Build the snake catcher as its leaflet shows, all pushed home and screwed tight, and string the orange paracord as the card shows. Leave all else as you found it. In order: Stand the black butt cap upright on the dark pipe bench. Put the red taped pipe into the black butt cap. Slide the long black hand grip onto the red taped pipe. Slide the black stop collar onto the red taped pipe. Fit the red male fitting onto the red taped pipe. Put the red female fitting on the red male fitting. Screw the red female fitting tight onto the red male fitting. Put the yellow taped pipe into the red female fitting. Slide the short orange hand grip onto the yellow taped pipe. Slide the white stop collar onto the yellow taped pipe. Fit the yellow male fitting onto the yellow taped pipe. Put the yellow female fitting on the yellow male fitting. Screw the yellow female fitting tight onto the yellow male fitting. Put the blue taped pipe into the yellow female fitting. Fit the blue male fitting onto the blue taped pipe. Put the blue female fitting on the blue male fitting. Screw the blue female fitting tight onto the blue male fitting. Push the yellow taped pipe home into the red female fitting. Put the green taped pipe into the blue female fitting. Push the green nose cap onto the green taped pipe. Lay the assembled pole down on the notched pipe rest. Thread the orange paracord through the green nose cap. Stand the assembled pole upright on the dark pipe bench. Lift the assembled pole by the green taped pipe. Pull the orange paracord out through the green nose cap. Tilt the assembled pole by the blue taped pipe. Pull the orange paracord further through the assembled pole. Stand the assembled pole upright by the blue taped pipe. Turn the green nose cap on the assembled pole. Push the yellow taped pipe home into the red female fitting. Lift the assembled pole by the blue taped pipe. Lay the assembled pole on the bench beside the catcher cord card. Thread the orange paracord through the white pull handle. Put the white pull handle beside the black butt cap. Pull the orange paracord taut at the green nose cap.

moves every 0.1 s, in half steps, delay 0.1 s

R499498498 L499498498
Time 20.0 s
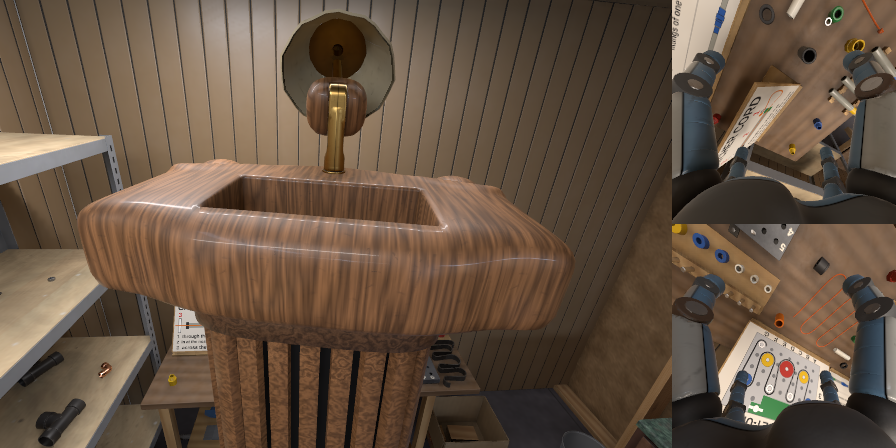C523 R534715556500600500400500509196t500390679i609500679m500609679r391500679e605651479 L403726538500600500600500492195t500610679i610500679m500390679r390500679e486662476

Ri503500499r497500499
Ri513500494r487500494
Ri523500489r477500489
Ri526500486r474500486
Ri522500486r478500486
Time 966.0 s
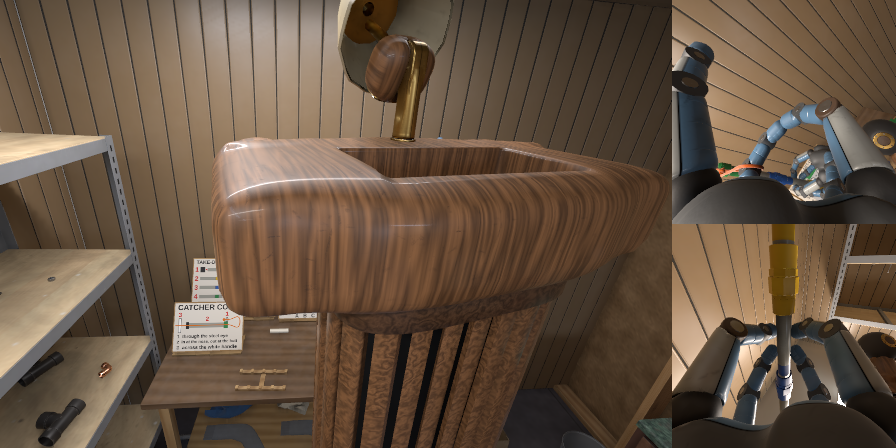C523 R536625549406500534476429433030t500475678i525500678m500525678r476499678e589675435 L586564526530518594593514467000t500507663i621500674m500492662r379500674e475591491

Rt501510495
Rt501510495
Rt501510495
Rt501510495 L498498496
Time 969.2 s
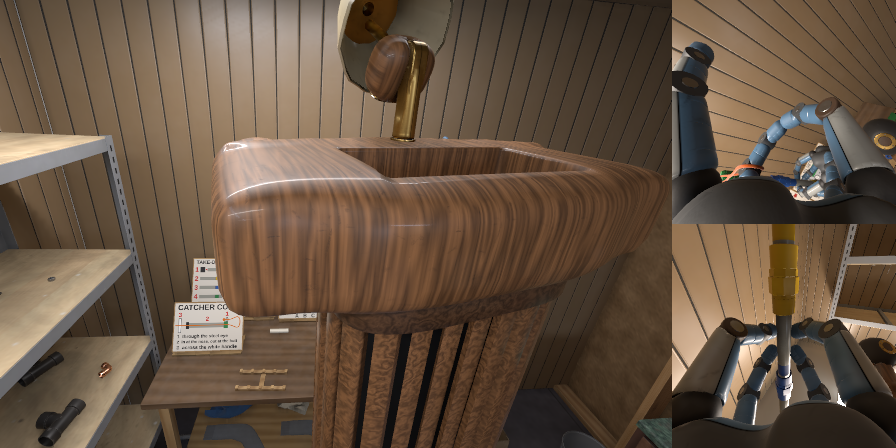C523 R536624548406500533476429433030t500475678i525500678m500525678r476499678e589675435 L589562527529522593592520466000t500507663i621500674m500492662r379500674e478587491

R497494493500488500500 L487468486492508521500e492456508
R497494493500490500500 L486468489494508520500
R499494492500490500500 L487470490494508520500
R499496492500490500500 L485474491494508516500
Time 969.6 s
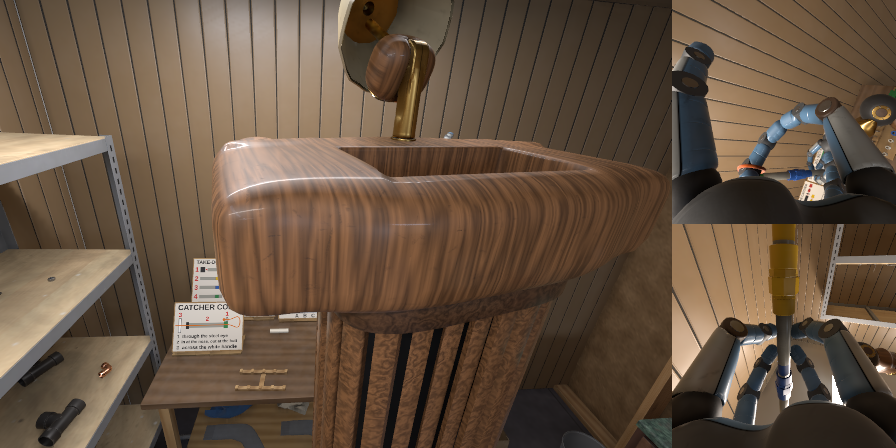C523 R536624548403500526482429432030t500475678i525500678m500525678r476499678e594674438 L587556525531531590585534459000t500507663i621500674m500492662r379500674e477577493

R499496494 L488480492496506511500
R498494495500496500500 L490486493497504508500
R498496495
hold
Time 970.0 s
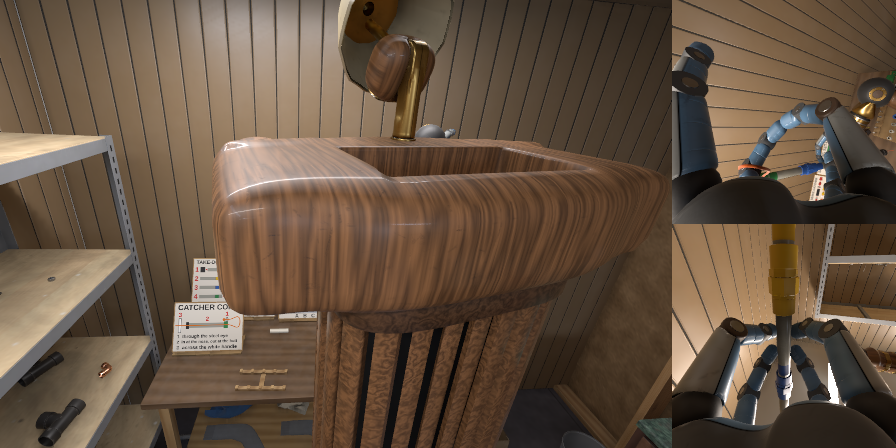C523 R536623547402500521485429431030t500475678i525500678m500525678r476499678e598673441 L585552524532537587579540454000t500507663i621500674m500492662r379500674e476572493

hold
hold
hold
hold
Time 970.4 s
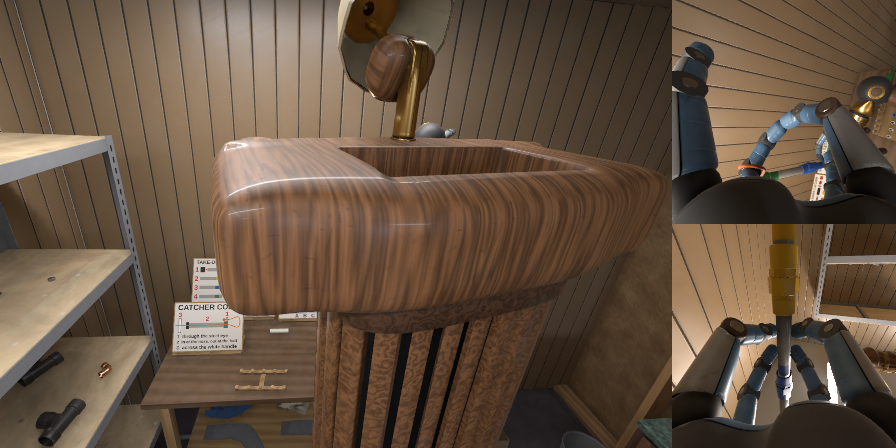C523 R536623547402500520485429431030t500475678i525500678m500525678r476499678e598673441 L585552524532538587579540454000t500507663i621500674m500492662r379500674e476572493

hold
hold
hold
hold
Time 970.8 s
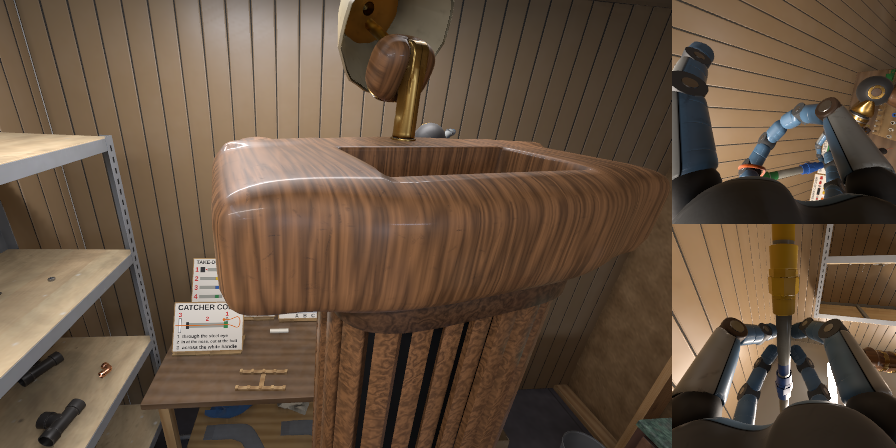C523 R536623547402500520485429431030t500475678i525500678m500525678r476499678e598673441 L585552524532538587579540454000t500507663i621500674m500492662r379500674e476572493

hold
R498496495 L493490494500502500500
R497496493 L489480494498504501500
R495494489502496499500 L482468493498506501500e483484501
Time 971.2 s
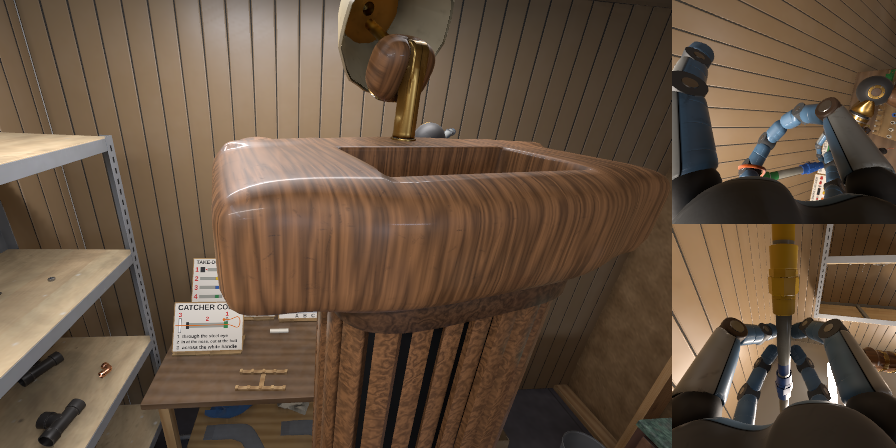C523 R536623547402500520485429431030t500475678i525500678m500525678r476499678e598673441 L585552524532538587579540453000t500507663i621500674m500492662r379500674e476572494

R493494485502494499500 L477460493496508502500e477478502
R494494483500494500500 L474458492495510502500e470482502
R494494481501494502500 L472462491495512502500
R494492481501494502500 L473470488496512502500
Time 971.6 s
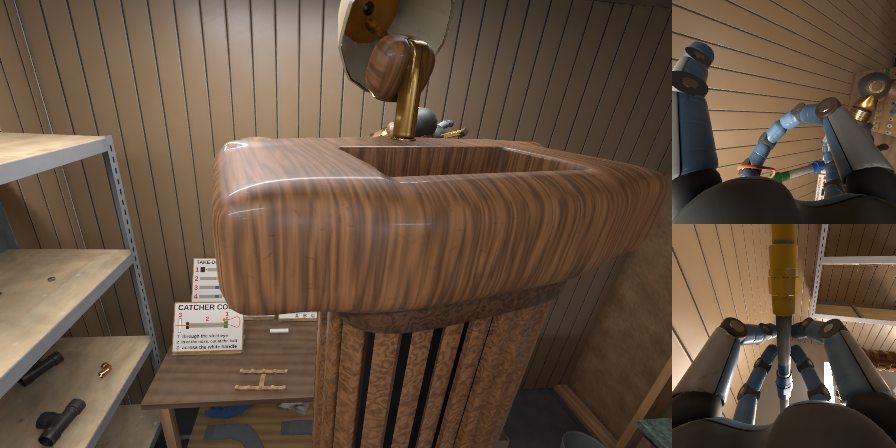C523 R535623544401500517488429430030t500475678i525500678m500525678r476499678e598673441 L581544523537541584575540448000t500507663i621500674m500492662r379500674e471568494

R494492481500494500500 L477478484496512502500
R495494478500494500500 L482490480495510502500
R497494473500494500500 L484498474495508502500
R497492469500494500500 L484502470497510503500
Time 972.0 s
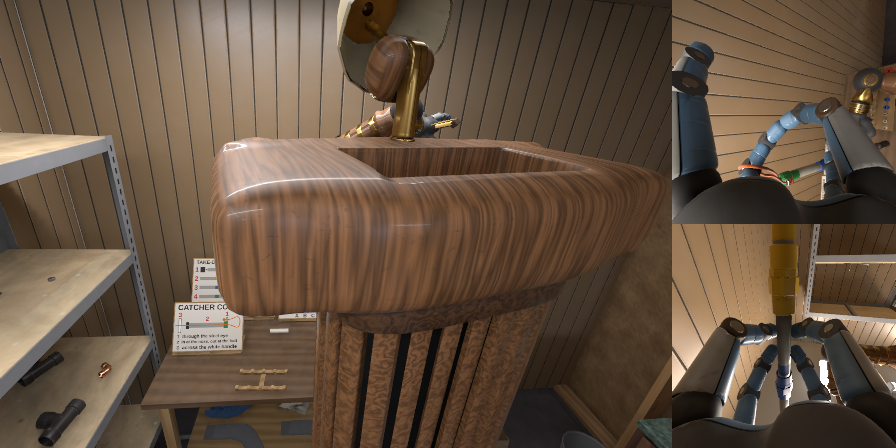C523 R534622541401500513491429430030t500475678i525500678m500525678r476499678e598674441 L576540521543544579570539440000t500507663i621500674m500492662r379500674e466567494

R495490465500494500500 L483504466497510503500e473506499
R494490461500494500500 L479506463495510504500e464492498
R494490457502492499500 L477506462495510504500e457482497
R493490455500492500500 L476508460495512504500e456486495
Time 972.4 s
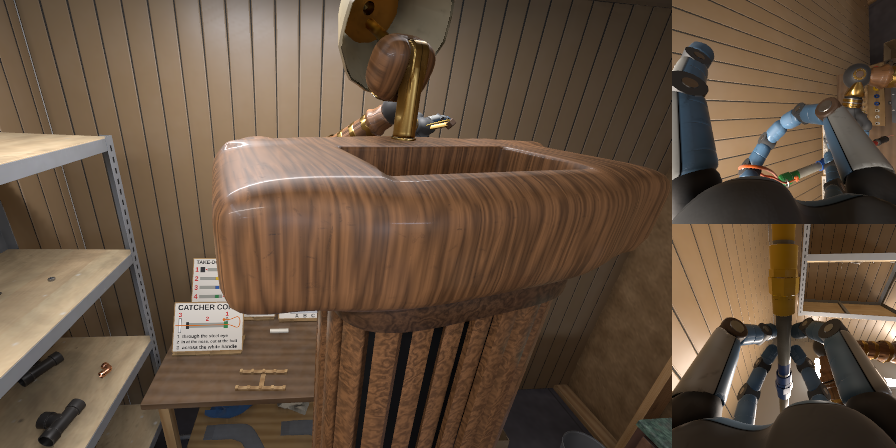C523 R534621534400500509494429430030t500475678i525500678m500525678r476499678e594674438 L573541514548547574564539434000t500507663i621500674m500492662r379500674e461567494

R494490452500492500500 L478508460495512504500e452486495
R496492451500492500500 L478510460495512504500e448480492
R497492453500492500500 L477512458495512504500e457494493
R496492456500492500500 L478510460497510503500e472508495
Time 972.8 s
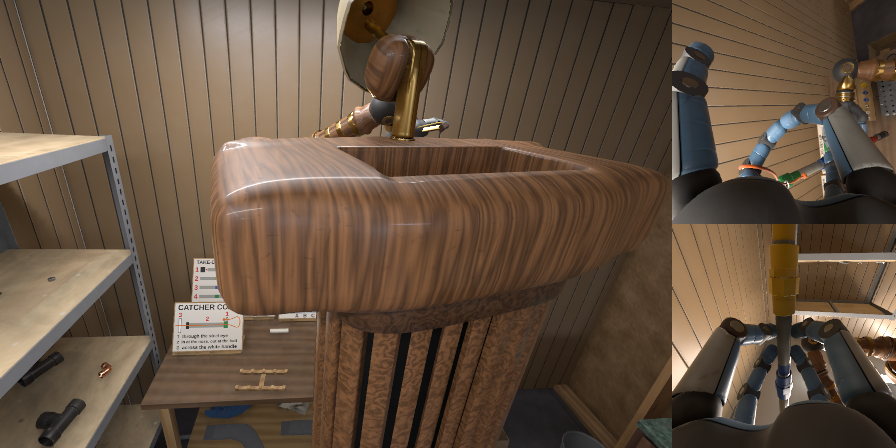C523 R533619524400500504497429429030t500475678i525500678m500525678r476499678e588675434 L568544506552551568557539427000t500507663i621500674m500492662r379500674e451563493

R496490456500492500500 L481510462497510503500
R497492460502494499500 L483510466495508504500
R499492463502494499500 L482508469497508503500
R497494469 L483506472497506503500
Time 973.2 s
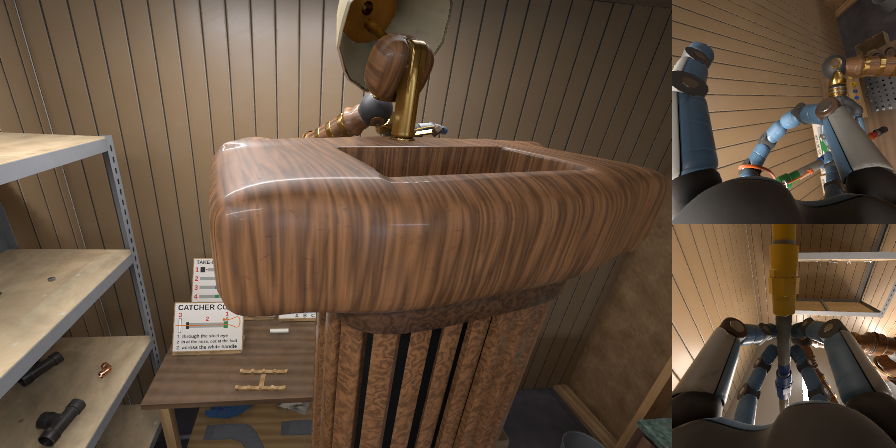C523 R532618515400500499500429429030t500475678i525500678m500525678r476499678e582676431 L564546498556554563550539423000t500507663i621500674m500492662r379500674e447564492

R496494471500496500500 L485506476499504503500
R497494479 L490504483499504503500
R498496486 L494502487
R499498492500498500500
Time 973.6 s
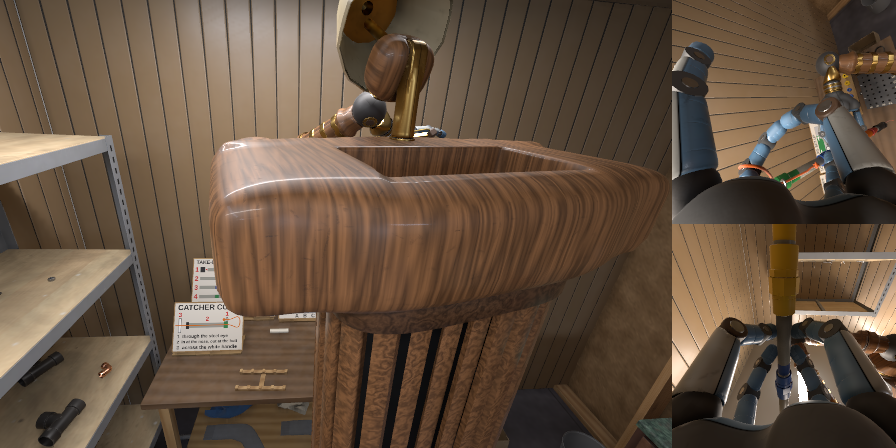C523 R532617510400500497502429429030t500475678i525500678m500525678r476499678e579676429 L561548494557555560546539420000t500507663i621500674m500492662r379500674e445566491

hold
hold
L498498495
hold
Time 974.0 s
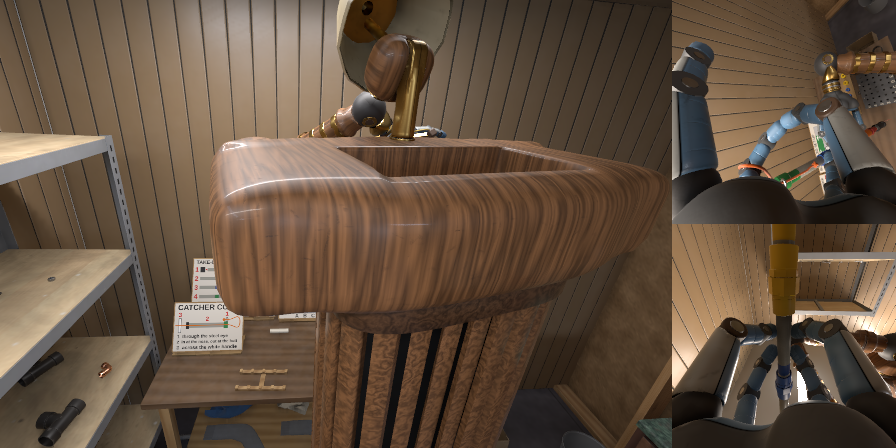C523 R532617509400500496502429429030t500475678i525500678m500525678r476499678e579676429 L561548494557556560546539420000t500507663i621500674m500492662r379500674e445566491

hold
hold
hold
hold
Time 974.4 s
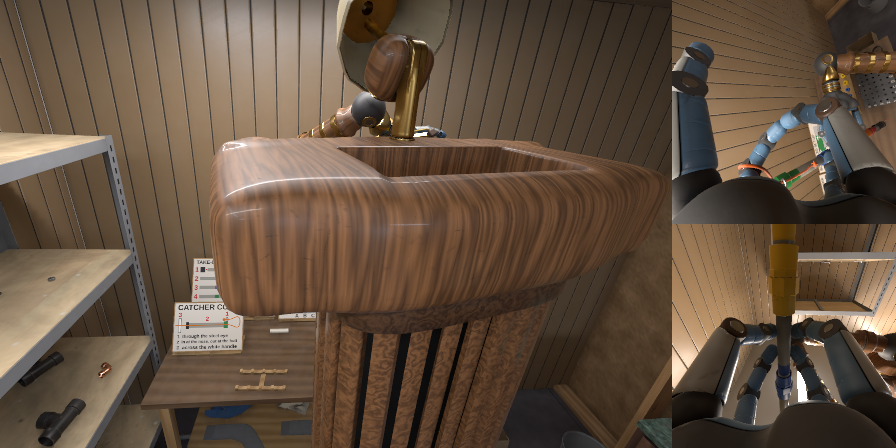C523 R532617509400500496502429429030t500475678i525500678m500525678r476499678e579676429 L561548493557556560546539420000t500507663i621500674m500492662r379500674e445566491

hold
hold
hold
hold
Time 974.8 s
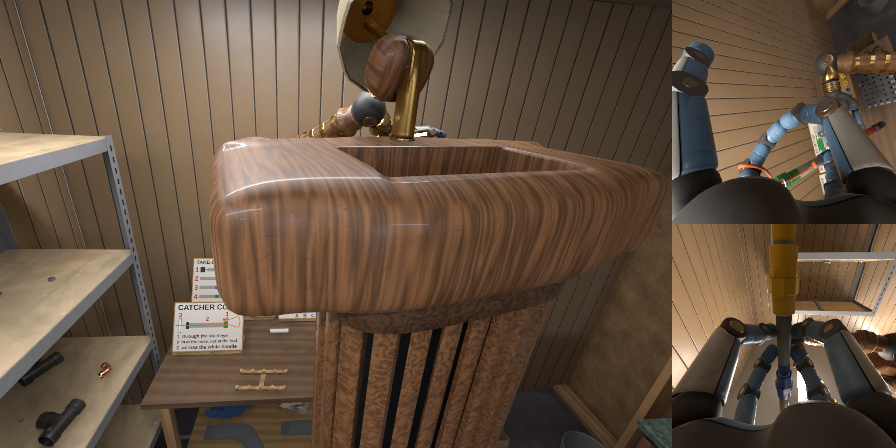C523 R532617509400500496502429429030t500475678i525500678m500525678r476499678e579676429 L561548494557556560546539420000t500507663i621500674m500492662r379500674e445566491

hold
hold
hold
hold
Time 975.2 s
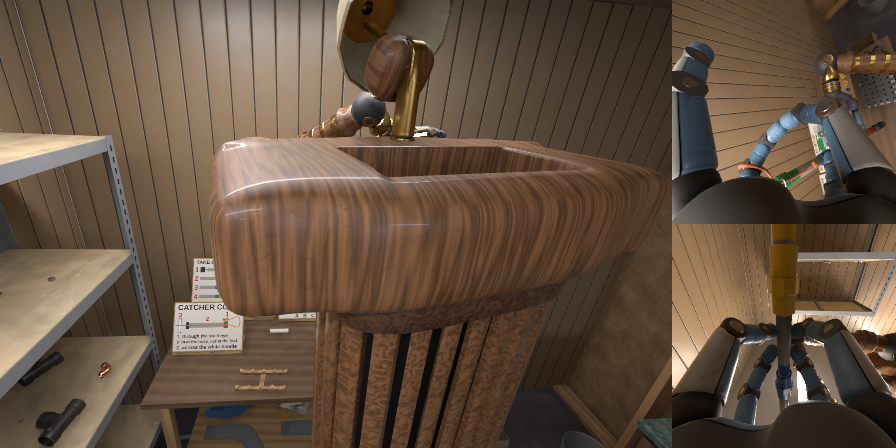C523 R532617509400500496502429429030t500475678i525500678m500525678r476499678e579676429 L561548493557556560546539420000t500507663i621500674m500492662r379500674e445566491

hold
hold
hold
hold
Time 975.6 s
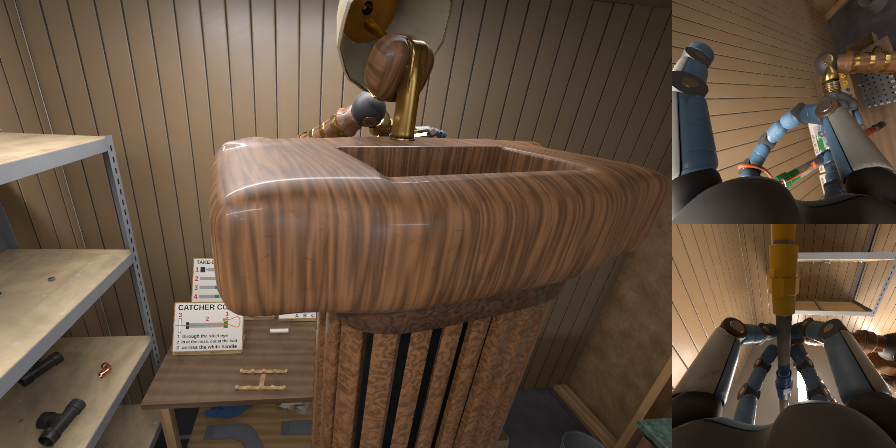C523 R532617509400500496502429429030t500475678i525500678m500525678r476499678e579676429 L561548494557556560546539420000t500507663i621500674m500492662r379500674e445566491

hold
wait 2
Rt501510495i489494495
R498498496 L498500496
R497504499 L499504498
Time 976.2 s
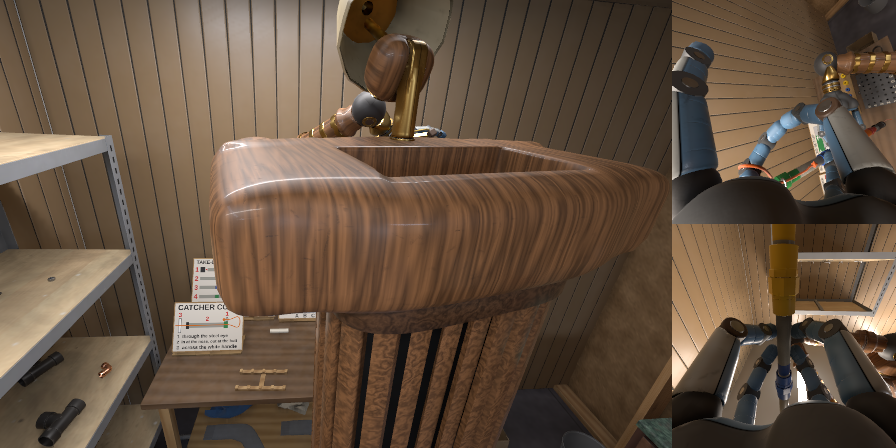C523 R532617509400500496502429429030t500475678i525500678m500525678r476499678e579676429 L561548493557556560546539420000t500507663i621500674m500492662r379500674e445566491

R500510504500498500500 L499512503
R500518511500496500500 L500520511
R501528517500494500500 L501528517
R502534523500492500500 L503536523e480538494
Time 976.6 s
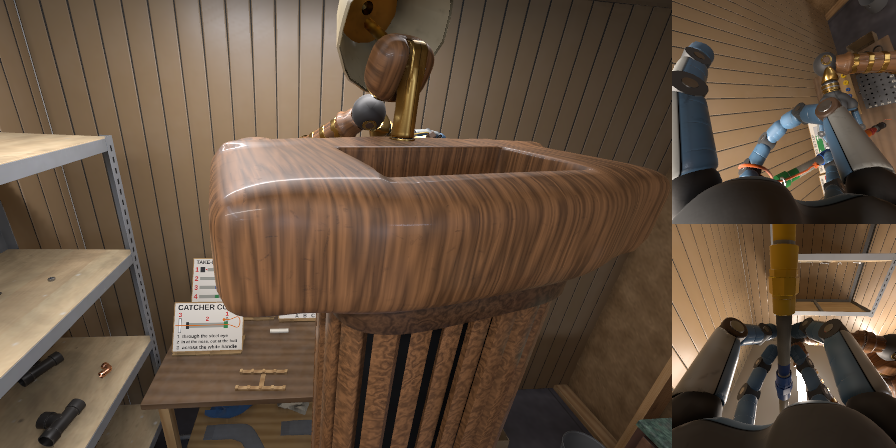C523 R532620511400500495504429429030t500475678i525500679m500525678r476499678e580676429 L561551495557556560546539420000t500507663i621500674m500492662r379500674e444568491

R502538525500492500500 L504540524e477542493
R501542528500494500500 L503544527e481548491
R501542528500494500500 L503544527e483550490
R501542528502494499500 L503544527e480548489
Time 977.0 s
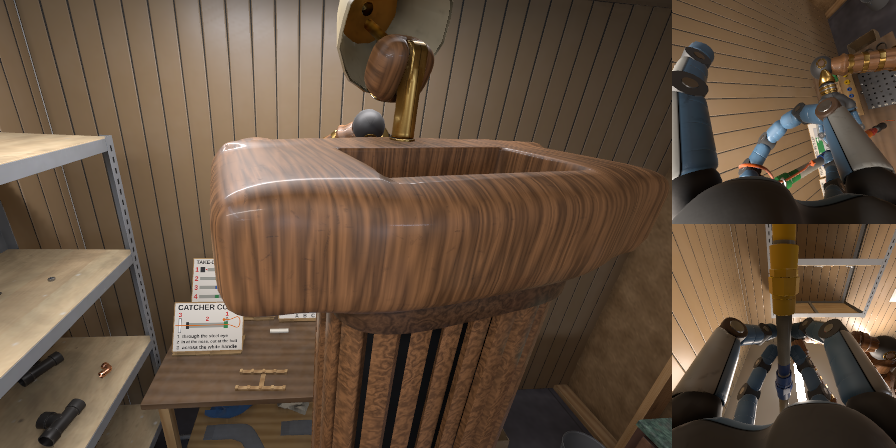C523 R533629517401499489508429430030t500475678i525500679m500525678r476499678e586676433 L563560502557556560546539420000t500507663i621500674m500492662r379500674e441577490

R501542528501494497500 L503544527e482544488
R501538526499494498500e545492528 L504540524e484540488
R502534525500496500500 L502536523e486538489
R502534525500498500500 L502534523e486536489
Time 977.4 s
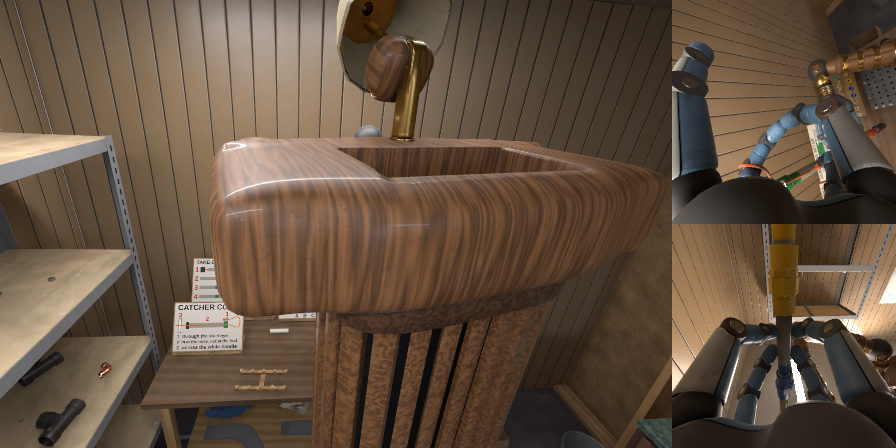C523 R534640525402499482513429430030t500475678i525500679m500525678r476499678e596674439 L564571510557556560546539420000t500507663i621500674m500492662r379500674e438587487

R500532524501496497500 L502534525e486534489
R498532525501496497500 L501536526e484532488
R499534527 L501536528
R500534529500498500500 L500536529
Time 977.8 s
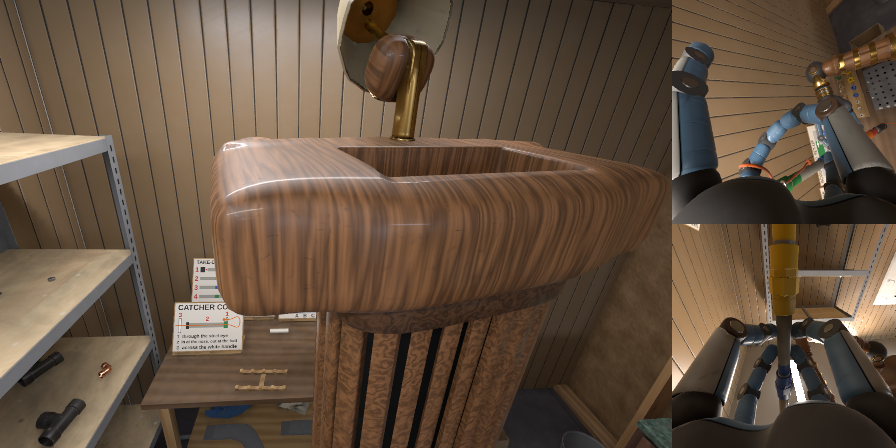C523 R534647531402500479515429431030t500475678i525500679m500525678r476499678e601672444 L565579516557556560546539420000t500507663i621500674m500492662r379500674e436592485

R500532529500496500500 L501534526
R499530527 L501534526
R499528522501498497500 L500530524
R499524518 L501524517
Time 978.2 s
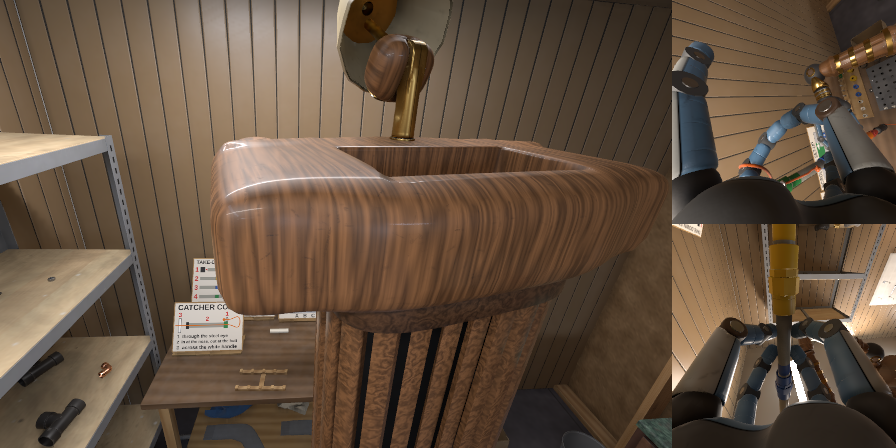C523 R535656539403499476517429431030t500475678i525500679m500525678r476499678e608669452 L566588524557556560546539420000t500507663i621500674m500492662r379500674e435600482

R498516514 L499518513e490512493
R497510508500500500500 L499512507
R499506503 L499506503
hold
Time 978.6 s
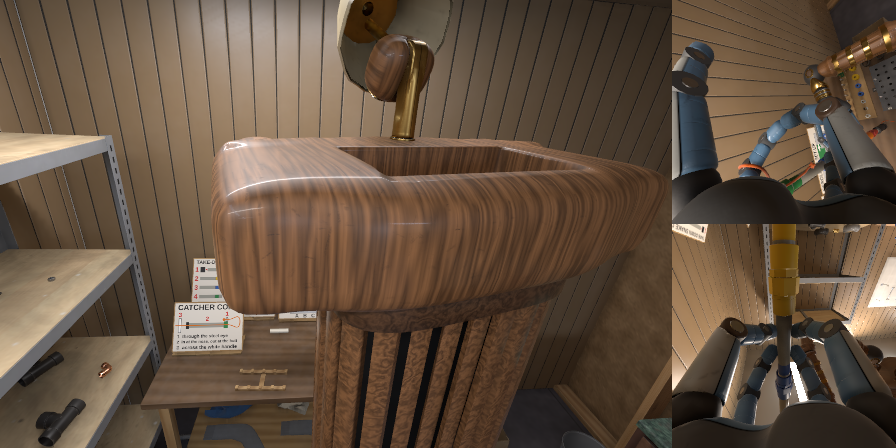C523 R535660542403500476518430431030t500475678i525500679m500525678r476499678e609668455 L566592527557556560546539420000t500507663i621500674m500492662r379500674e435601482

hold
hold
hold
hold
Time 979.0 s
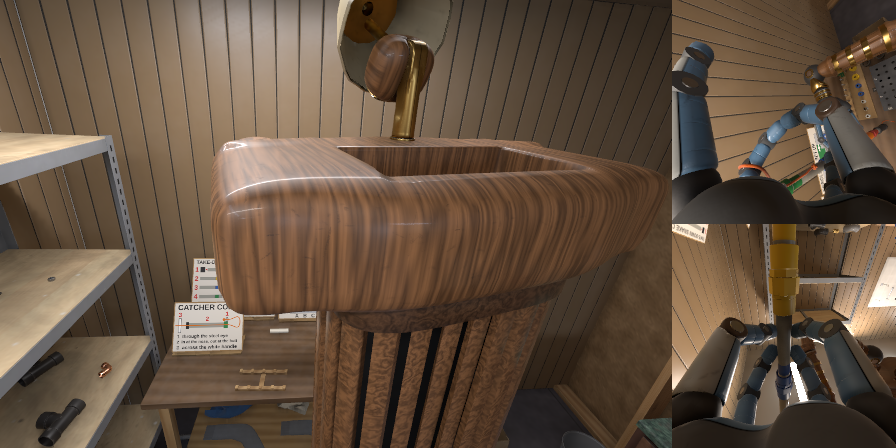C523 R535660542403500476517430431030t500475678i525500679m500525678r476499678e609668455 L566592528557556560546539420000t500507663i621500674m500492662r379500674e435602482

hold
hold
hold
hold
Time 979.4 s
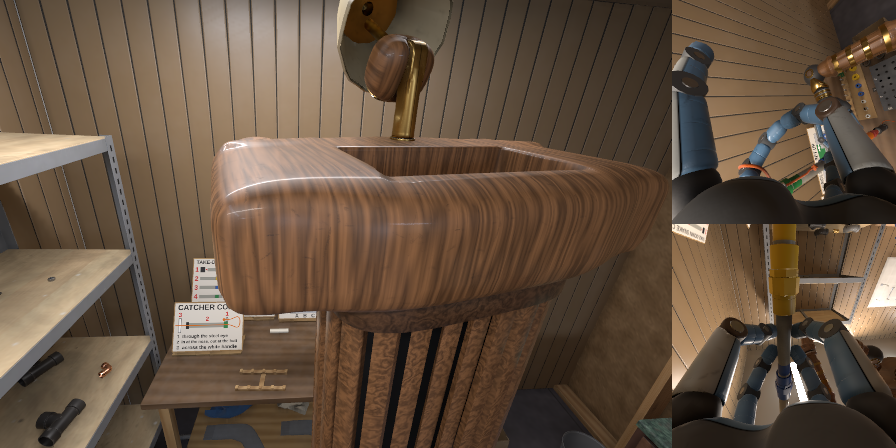C523 R535660542403500476517429431030t500475678i525500679m500525678r476499678e609668455 L566592528557556560546539420000t500507663i621500674m500492662r379500674e435602482

hold
Rt501510495i488493494r509508495
hold
hold
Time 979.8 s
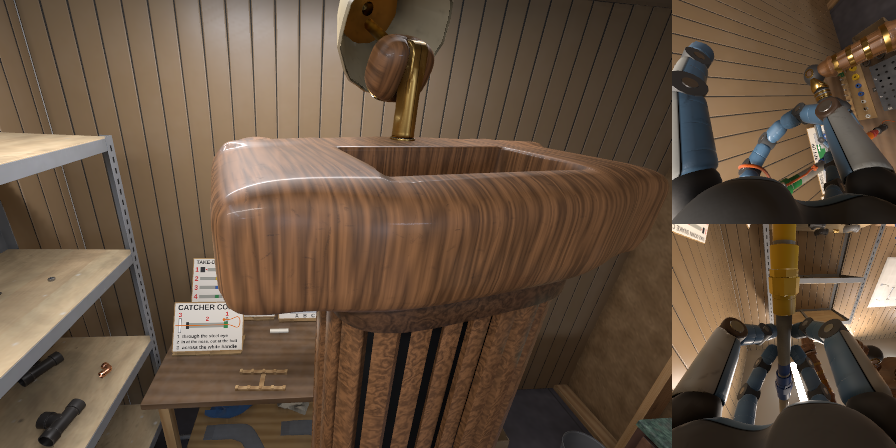C523 R535660542403500476517429431030t500475678i525500679m500525678r476499678e609668455 L566592528557556560546539420000t500507663i621500674m500492662r379500674e435602482

hold
hold
hold
hold
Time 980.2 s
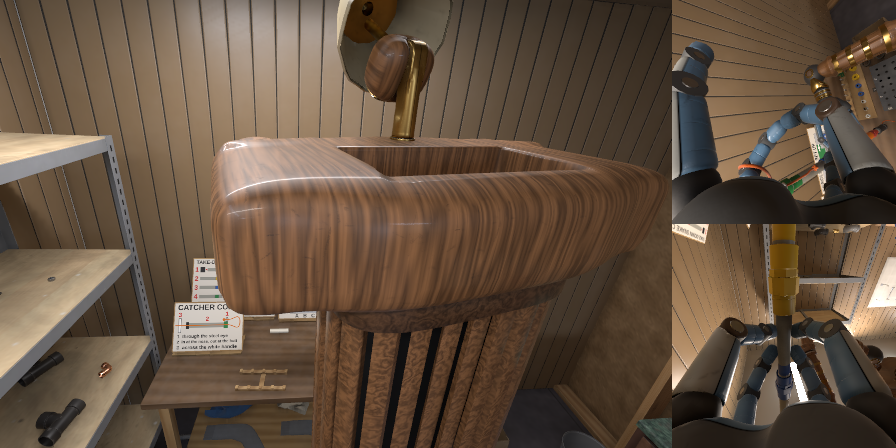C523 R535660542403500476517429431030t500475678i525500679m500525678r476499678e609668455 L566592528557556560546539420000t500507663i621500674m500492662r379500674e435602482

hold
hold
hold
R498496496e510502509 Le498504501
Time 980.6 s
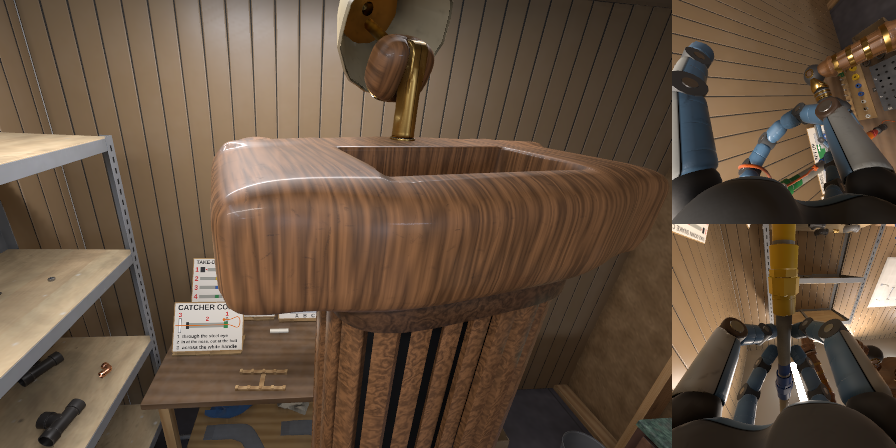C523 R535660542403500476517429431030t500475678i525500679m500525678r476499678e609668455 L566592528557556560546539420000t500507663i621500674m500492662r379500674e435602482

Re511510510 L498496495e499506503
R498494496e509514509 Le500506504
Re507516510 L498496496e501506506
Re507520510 Le501508506
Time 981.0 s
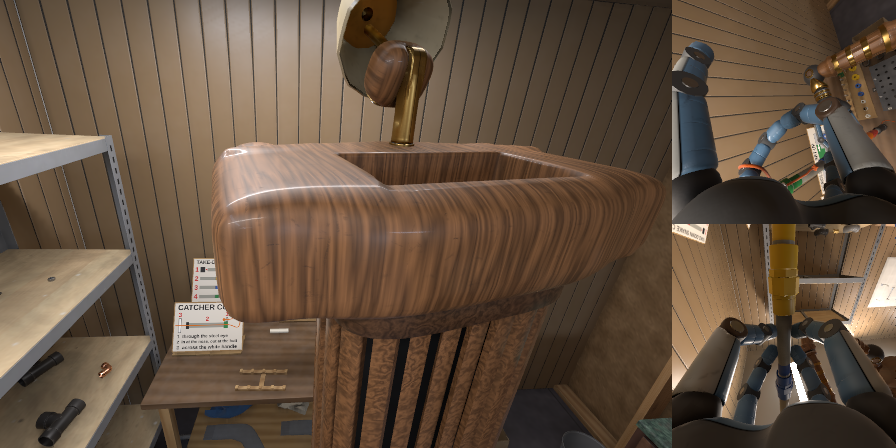C523 R535660542403500476517429431030t500475678i525500679m500525678r476499678e611671455 L566592528557556560546539420000t500507663i621500674m500492662r379500674e435603483

Re509524511 Le501510508
Re509528511 Le503512507
Re508530514 Le504512509
Re510530513 Le504512509
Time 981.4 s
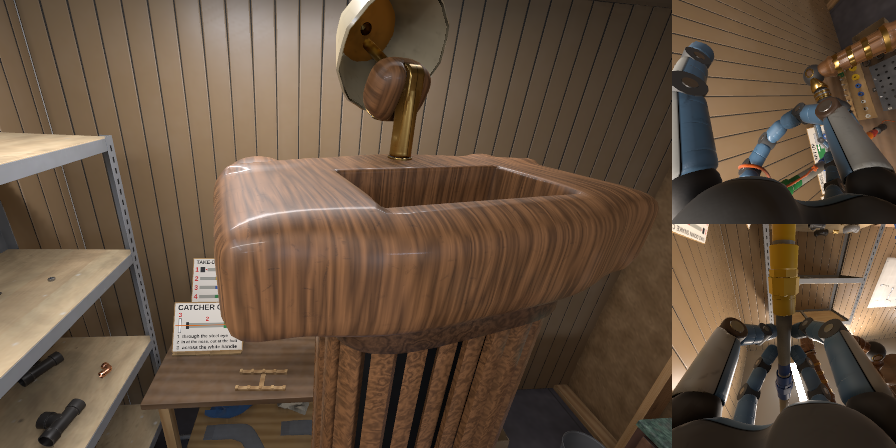C523 R535660542403500476517429431030t500475678i525500679m500525678r476499678e612676456 L566592528557556560546539420000t500507663i621500674m500492662r379500674e436604484

Re511530515 Le503512507
Rt501510495r509507496e511530515 Le503512507
Rt501510495e511530515 Le504514509
Rt501510495e509530516 Le505514506
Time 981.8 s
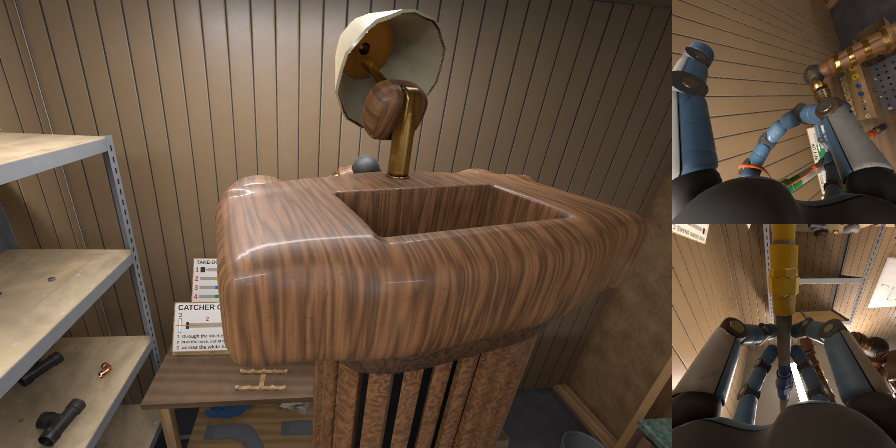C523 R535660542403500476517429431030t500475678i525500679m500525678r476499678e613683458 L566592528557556560546539420000t500507663i621500674m500492662r379500674e437606486

Rt501510495e510530517 Le505514506
Rt501510495e512530517 Le505514506
Rt501510495e513530518 Le504514505
Rt501510495e513530518 Le504514505
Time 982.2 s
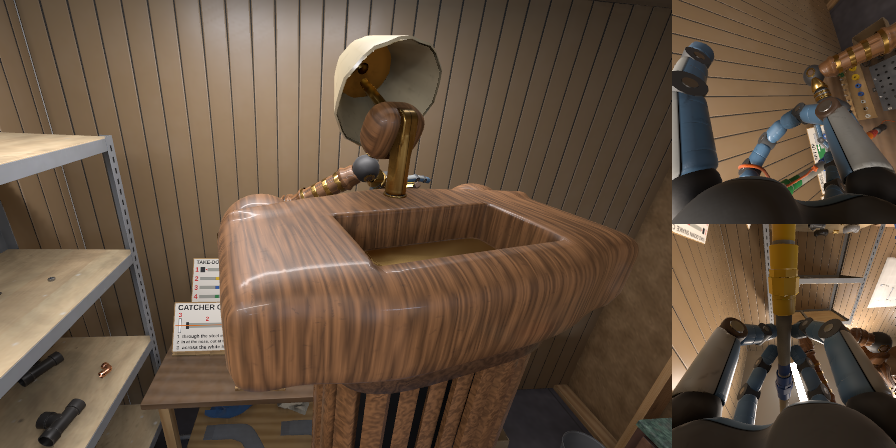C523 R535660542403500476517429431030t500475678i525500679m500525678r476499678e615691460 L566592528557556560546539420000t500507663i621500674m500492662r379500674e439608488

Rt501510495e513530518 Le506514504
Rt501510495e513528518 Le504514505
Rt501510495e513528518 Le504514505
R498498495t501510495i487494494e511528519 L498498496e504516505
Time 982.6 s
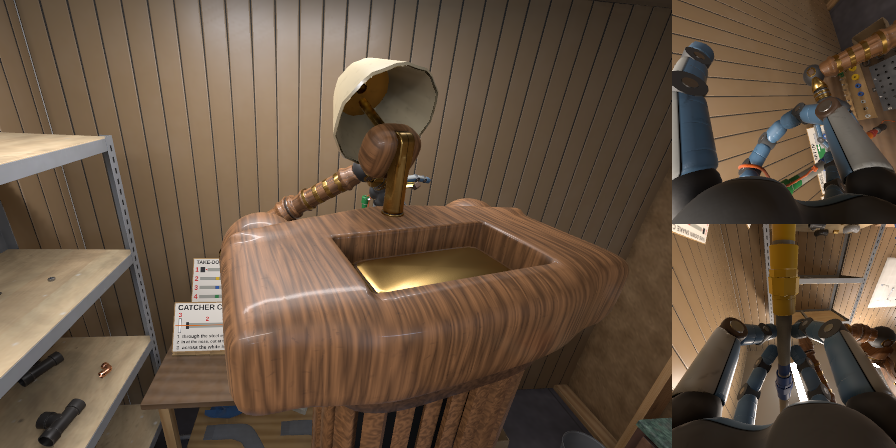C523 R535660542403500476517429431030t500475678i525500679m500525678r476499678e618698463 L566592528557556560546539420000t500507663i621500674m500492662r379500674e440611490

Rt501510495e510522517 Le503514503
Rt501510495e509516516 Le503510501
Rt501510495e506512513 L498500495e501510502
Rt501510495
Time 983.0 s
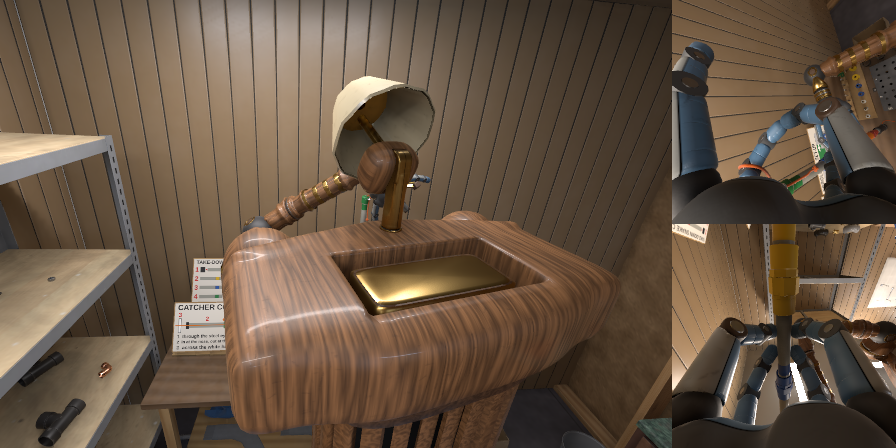C523 R535660542403500476517430431030t500475678i525500679m500525678r476499678e620703466 L566592528557556560546539420000t500507663i621500674m500492662r379500674e442612490

Rt501510495e504504509 Le500508500
Rt501510495
Rt501510495
Rt501510495
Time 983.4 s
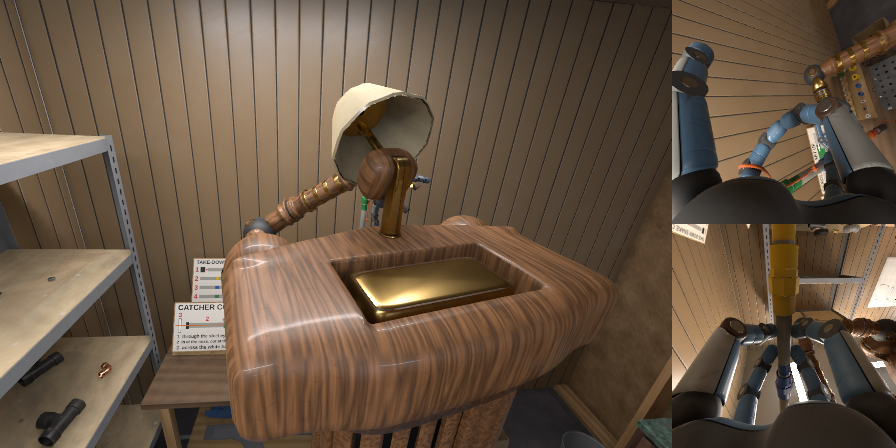C523 R534660542403500476517429431030t500475678i525500679m500525678r476499678e621705467 L566592528557556560546539420000t500507663i621500674m500492662r379500674e442613491

Rt501510495
Rt501510495
Rt501510495
Rt501510495
